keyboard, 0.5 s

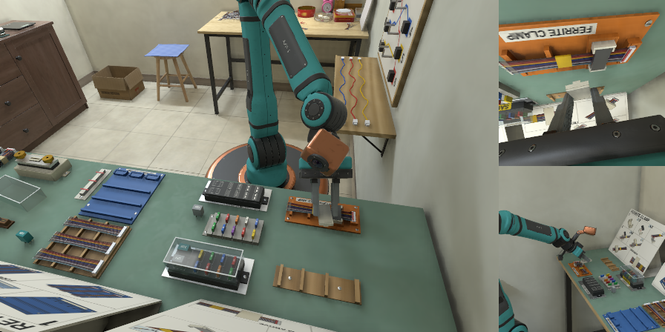R 150 501 414, -4 70 -72, 100 0 -5, 29. Camera 560, -3 66 75, 100 4 0

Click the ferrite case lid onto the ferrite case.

> d31 f11 w22 e8 x10
